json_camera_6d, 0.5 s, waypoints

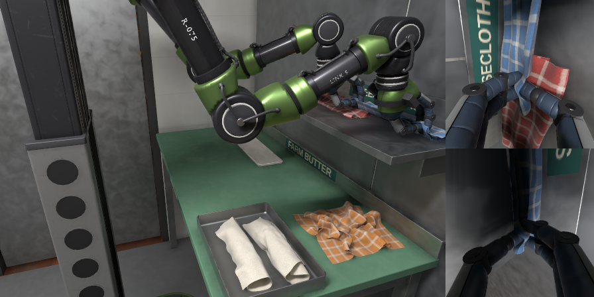R 458 -53 706, 73 49 47, 60 -79 -11, 0, tips 0 -2 144, 12 8 147, -12 9 147. L 390 -142 891, 73 49 47, -60 79 11, 0, tips 0 6 142, 12 -5 146, -12 -5 146. Base. Camera 1393, -1 -92 -39
{"right": {"position": [0.458, -0.053, 0.706], "rotation": [-0.315, -0.364, 0.876, 0.603, -0.790, -0.111], "gripper": 0.000, "thumb": [0.000, -0.002, 0.144], "index": [0.012, 0.008, 0.147], "middle": [-0.012, 0.009, 0.147]}, "left": {"position": [0.390, -0.142, 0.891], "rotation": [0.316, 0.364, -0.876, -0.604, 0.790, 0.110], "gripper": 0.000, "thumb": [0.000, 0.006, 0.142], "index": [0.012, -0.005, 0.146], "middle": [-0.012, -0.005, 0.146]}, "base": [0.000, 0.000, 0.000]}

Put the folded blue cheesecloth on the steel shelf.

{"right": {"position": [0.446, -0.042, 0.707], "rotation": [-0.315, -0.365, 0.876, 0.640, -0.763, -0.088], "gripper": 0.000, "thumb": [0.000, 0.016, 0.133], "index": [0.012, -0.011, 0.138], "middle": [-0.012, -0.009, 0.138]}, "left": {"position": [0.378, -0.131, 0.892], "rotation": [0.316, 0.365, -0.876, -0.641, 0.763, 0.086], "gripper": 0.000, "thumb": [0.000, -0.006, 0.136], "index": [0.012, 0.009, 0.139], "middle": [-0.012, 0.009, 0.138]}, "base": [0.000, 0.000, 0.000]}
